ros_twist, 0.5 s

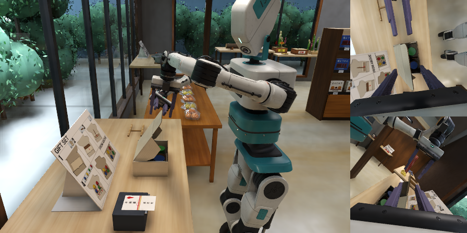R 484 -141 242, 5 100 -3, 81 -2 59, 44. L 484 -6 278, 17 -1 -98, -98 6 -17, 80. Base. Camera 509 1104 703, -8 -93 -37, -100 8 1

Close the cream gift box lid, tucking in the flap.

right_twist: {linear: {x: 0.002, y: 0.020, z: 0.004}, angular: {x: 0.04, y: 0.01, z: 0.00}}
right_gripper: {position: 0.044}
left_twist: {linear: {x: 0.000, y: 0.000, z: 0.000}, angular: {x: 0.00, y: 0.00, z: 0.00}}
left_gripper: {position: 0.080}
cmd_vel: {linear: {x: 0.000, y: 0.000}, angular: {z: 0.000}}
